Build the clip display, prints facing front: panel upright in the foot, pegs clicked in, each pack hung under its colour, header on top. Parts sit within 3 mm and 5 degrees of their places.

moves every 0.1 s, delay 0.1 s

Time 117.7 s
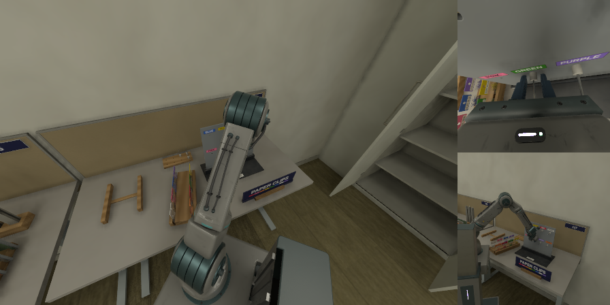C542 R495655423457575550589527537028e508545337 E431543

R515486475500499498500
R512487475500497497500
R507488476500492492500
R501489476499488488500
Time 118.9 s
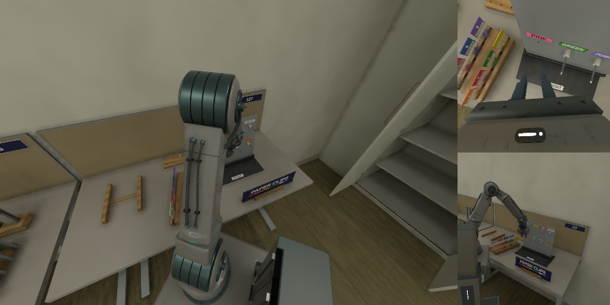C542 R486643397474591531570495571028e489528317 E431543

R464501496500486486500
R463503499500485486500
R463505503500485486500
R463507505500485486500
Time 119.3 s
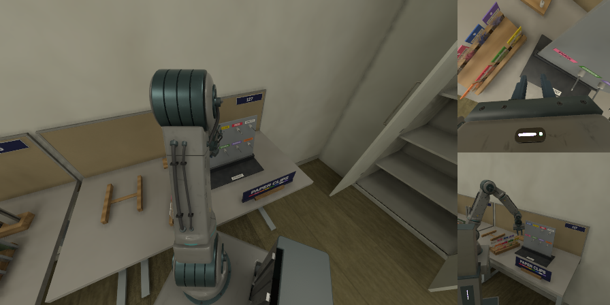C542 R470643396487595527551483585028e478527316 E431543

R463508508501485486500
R464509511501486486500
R465511513501486486500
R465512515502485486500
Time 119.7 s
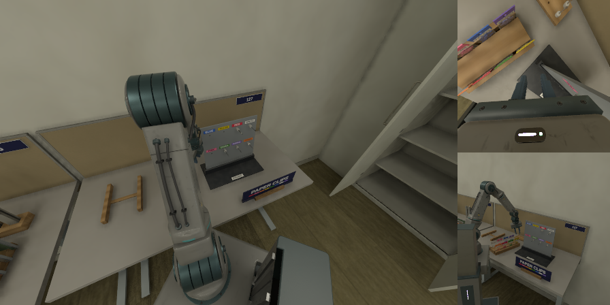C542 R455646399501597526527475593028e465530320 E431543

R466513517502485486500
R467513519502486486500
R468514521502486486500
R469515522502486486500
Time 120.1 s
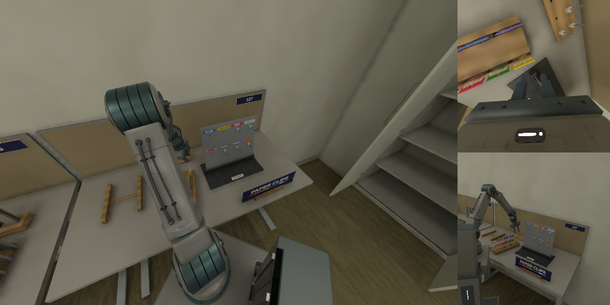C542 R440652406514595529501471596028e450538326 E431543

R470516522502486486500
R470516523503486486500
R472516524503486486500
R473517525502485486500
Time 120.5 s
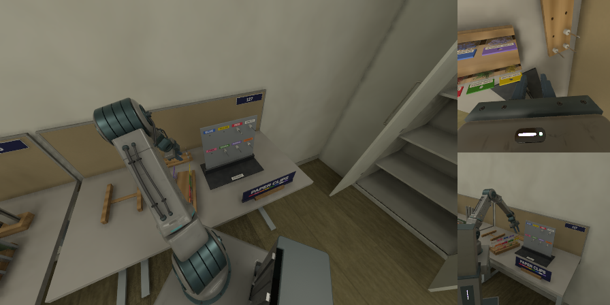C542 R429658415526590534478471593028e434549332 E431543

R474517526502485486500
R475517526502486486500
R476517525501486486500
R477517525501486486500
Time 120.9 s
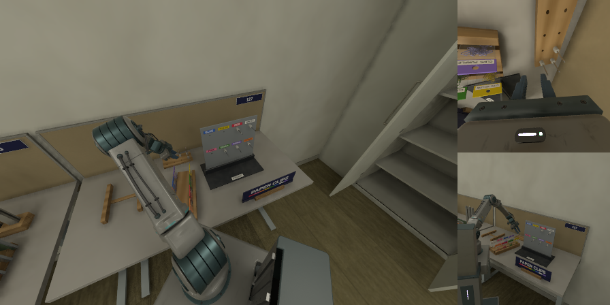C542 R416666427537582544451477584028e423564337 E431543

R480517524501486486500
R482517523501486486500
R487516521501486487500
R491514519500487488500
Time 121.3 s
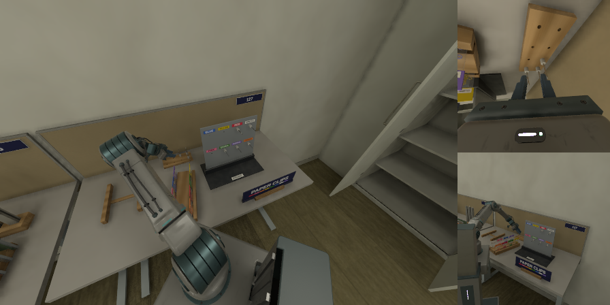C542 R409672436543575551433487574028e415580341 E431543

R496511514500490491500
R500508510501493494500
R501503505501496497500
hold
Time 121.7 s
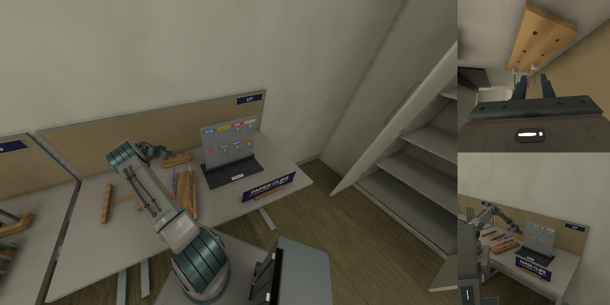C542 R406678444545567559420500561028e413590343 E431543

hold
hold
hold
R503504504500500500497
R507509508
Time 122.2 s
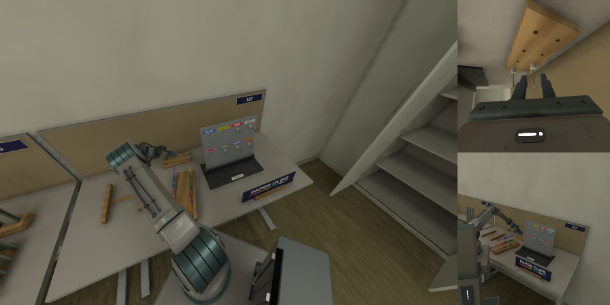C542 R406678444544567560420500560028e413590343 E431543

R511515513500500500497
R512516516
R511516515
R508513512
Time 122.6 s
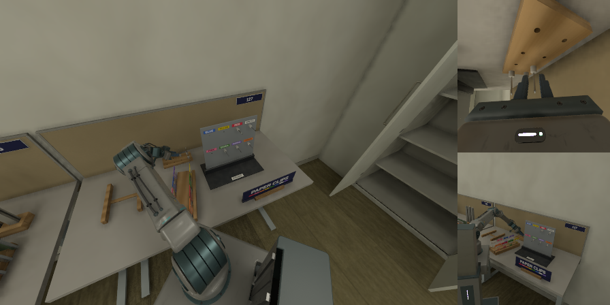C542 R410684449545567560420500560022e415596347 E431543

R506509508
R504506505
R502503503
hold
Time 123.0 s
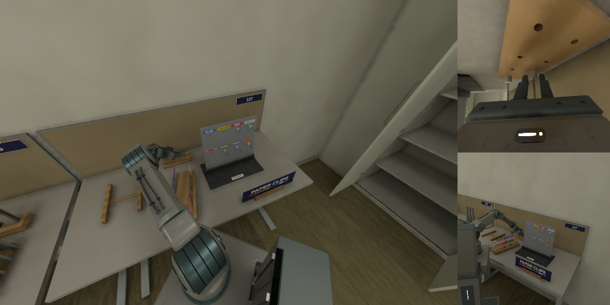C542 R413688453544567560420500560022e417601350 E431543

hold
R501499500500500500497
R500499500500500500496
R500500500
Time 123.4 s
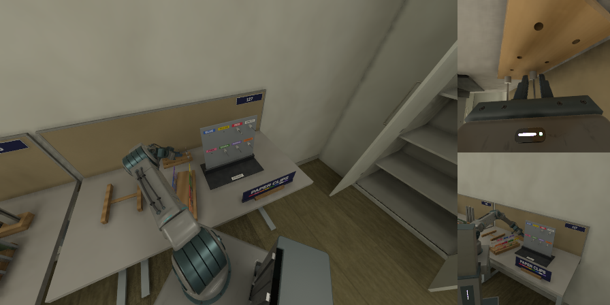C542 R413688453544567560420500560018e417601350 E431543

R500500500500500500497
hold
R500500500500500500497
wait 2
R500499500500500500496
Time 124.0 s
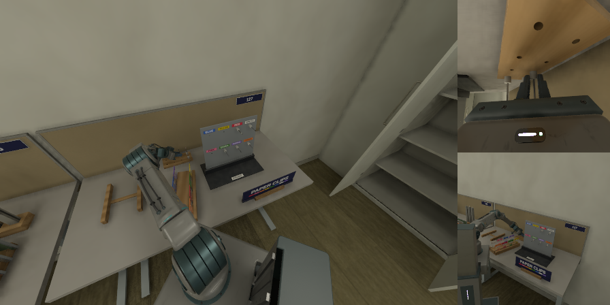C542 R413688453544567560420500560015e417601350 E431543

R500496500500500500509
R500493500
R500491500
R500491499
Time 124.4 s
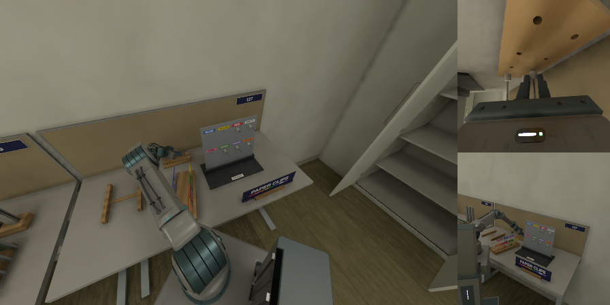C542 R413686453544567560420500560015e417600350 E431543

hold
R500498500
hold
hold
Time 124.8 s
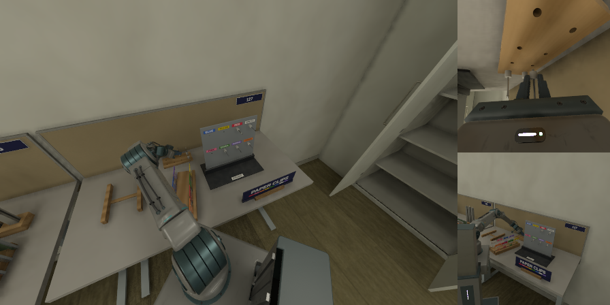C542 R413685453544567560420500560015e417598350 E431543

R501492499500502502490
R502484497500504504500
R507477490500508509500
R512476482500511512500
